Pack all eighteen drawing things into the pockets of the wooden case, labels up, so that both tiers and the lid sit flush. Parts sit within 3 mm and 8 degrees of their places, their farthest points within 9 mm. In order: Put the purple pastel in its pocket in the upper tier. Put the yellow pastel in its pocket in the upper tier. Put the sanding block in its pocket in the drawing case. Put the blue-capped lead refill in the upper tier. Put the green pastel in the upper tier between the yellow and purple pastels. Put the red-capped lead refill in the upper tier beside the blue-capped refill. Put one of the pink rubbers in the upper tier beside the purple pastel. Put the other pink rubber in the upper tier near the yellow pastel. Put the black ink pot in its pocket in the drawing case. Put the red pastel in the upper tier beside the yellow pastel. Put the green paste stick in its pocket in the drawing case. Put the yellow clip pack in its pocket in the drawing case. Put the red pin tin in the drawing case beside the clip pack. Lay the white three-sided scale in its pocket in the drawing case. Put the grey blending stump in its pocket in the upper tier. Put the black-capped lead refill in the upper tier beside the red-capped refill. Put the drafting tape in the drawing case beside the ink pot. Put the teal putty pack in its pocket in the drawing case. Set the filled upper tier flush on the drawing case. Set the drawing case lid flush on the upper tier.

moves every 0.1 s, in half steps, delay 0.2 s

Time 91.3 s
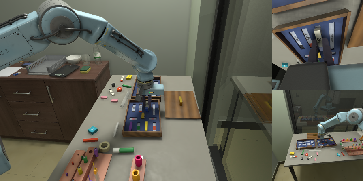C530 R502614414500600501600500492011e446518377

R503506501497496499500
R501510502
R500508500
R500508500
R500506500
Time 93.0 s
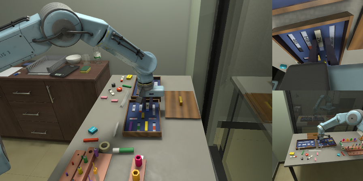C530 R503616415500600500600500494016e446520378

R478470548500470500500
R469478567500458500500
R464488580499448498500
R461496586500444500500
R459500587500444500500
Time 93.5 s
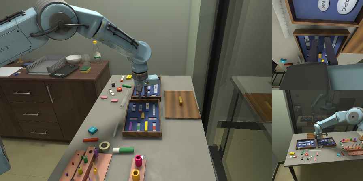C530 R497609426501600500598499520016e443516381

R461500586500444500500
R461500586500442500500
R461500586500444500500
R462500584500446500500
R464500579500452500500
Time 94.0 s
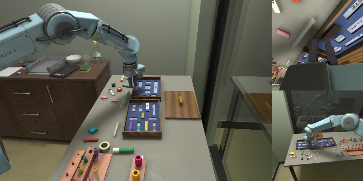C530 R486608450501600500573499568016e438522393

R471502566500464500500
R480506547500480500500
R487508528500492500500
R494504511
hold
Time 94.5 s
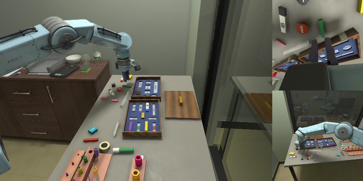C530 R478609468501600500547500588016e431532405

hold
R502520504
R501542506503500501500
R500548504
R503536501
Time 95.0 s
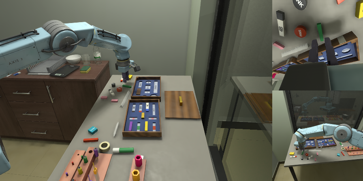C530 R477612469501600500546499589016e430535407

R501522502
R500508500
hold
hold
hold
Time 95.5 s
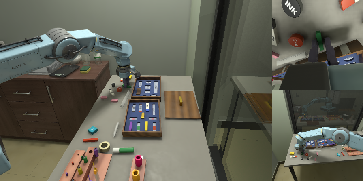C530 R478619469501600501546499589016e431542408

R500500500500502500492
hold
R500500500500500500500
hold
R500494500500500500497
R500480500
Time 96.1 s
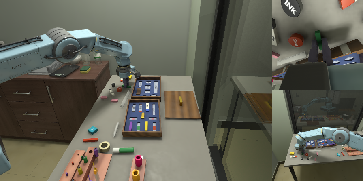C530 R478619469501600501547499588010e431542407

R501466488500504500500
R506456471500514500500
R509458447500522500500
R512470426500530500500
R516484411500536500500
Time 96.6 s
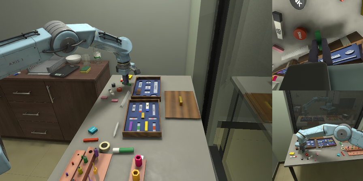C530 R478614468501600501549499587009e432533405

R516494407501538502500
R514500406501536502500
R516500407500536500500
R516500407498538501500
R515500405498538501500
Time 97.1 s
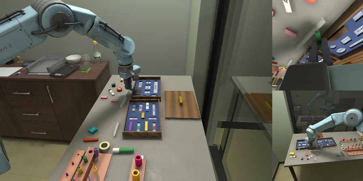C530 R482608446501600501574498568009e437514390

R514500407500536500500
R516500407500536500500
R516500407500536500500
R514500407500536500500
R515500405500536500500
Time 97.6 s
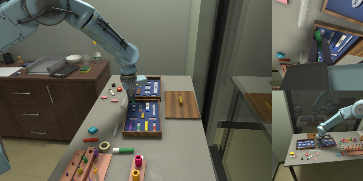C530 R487608417501600501594499534009e440504376

R516504407498536501500
R515506414498534501500
R511512424500528500500
R510518445500516500500
R505526469
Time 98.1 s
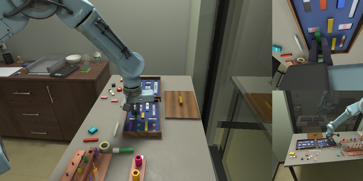C530 R491609392501600500600499501009e442499364

R502522490500502500500
hold
hold
hold
R500500500
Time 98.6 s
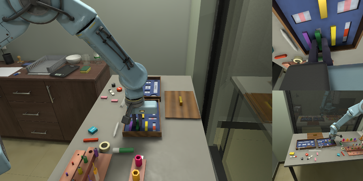C530 R492614383501600501600499492009e444502360

R502500504
R503502512
R504504514
R502504508
R501506502
R500508500
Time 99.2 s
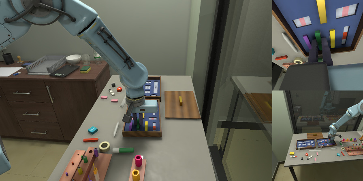C530 R493615386501600501600499493009e445503361

R500508500
R500506500
R500508500
hold
hold
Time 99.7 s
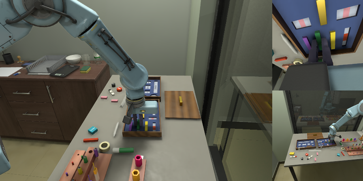C530 R493616386501600501600499493009e445504361

R500494500
R499482498498500501500
R498480492492500502500
R498490486486500502500
R501500488489500501500
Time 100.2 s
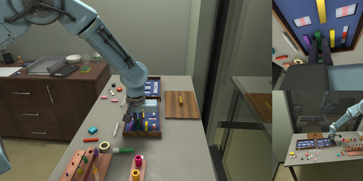C530 R493613385501600500600499492009e444502361

R500502496496500500500
hold
hold
hold
R502504499494500501500
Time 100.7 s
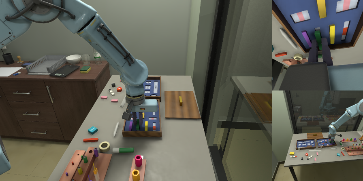C530 R493613383500600493600500492009e443502364

R500506500489502501500
R498506501
R499506498
R501508497
R501508502
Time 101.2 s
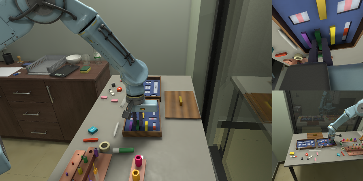C530 R493614383500599489600499492009e443503367

R500506504
R501504506
R502502504504500498500
R500502500508500498500
R500504500509500500500
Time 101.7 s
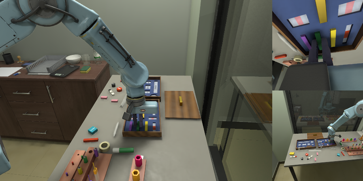C530 R493616384500599489600499492009e444505368

R499504498507500501500
R499502498504500500500
R499502498502500499500
hold
hold
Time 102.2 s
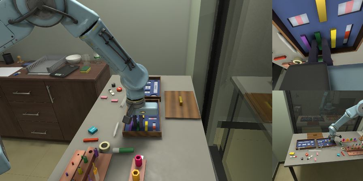C530 R493617384500600495600499492009e445504364

R500502500500500500505
hold
hold
hold
R500498500
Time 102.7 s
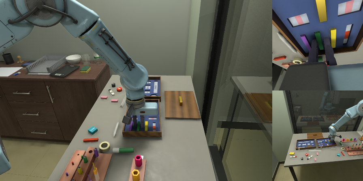C530 R493617384500600495600499492014e445504364

R498488501
R497474508
R494466529502500499500
R488468554503502501500
R482476576504504500500
R480488591505504497504
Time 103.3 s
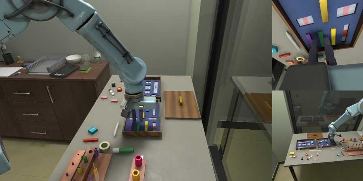C530 R491611388501600496600499491014e443501364

R479496598505504497500
R478500600506504499500
R478500600506504499500
R478500600506504499500
R477500599506504499500
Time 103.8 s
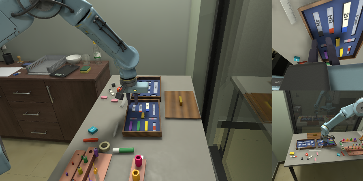C530 R486608414501600501599499487018e438501377

R477502599508504498500
R479500598507504497500
R478500600506504499500
R478500600506504499500
R478502600506504499500
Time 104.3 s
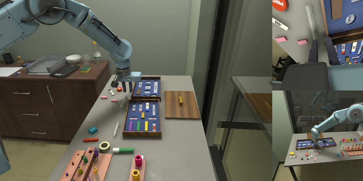C530 R480608441503600508599498484018e433507391

R478500600506504499500
R479500598506504499500
R479500598508504498500
R478500596507504497500
R480500586505504497500
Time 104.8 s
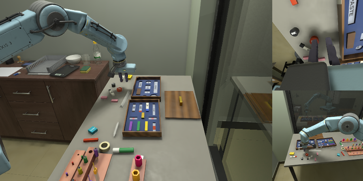C530 R473608469503599513598499480018e427519405

R483502574504502500500
R489506553
R493508532
R496504515
hold
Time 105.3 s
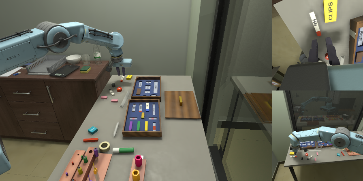C530 R469609488504598517597500477018e421536416

R502500499
hold
R501500502502500499500
R502504510508496498500
R502510519514490498500
R503526521516490497500
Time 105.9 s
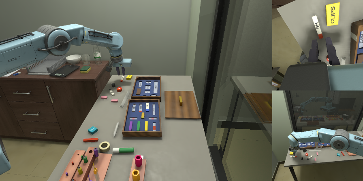C530 R469609490505598519598499478018e420539417

R502540519514492498500
R501538511508494498500
R500526504
R498514501
hold
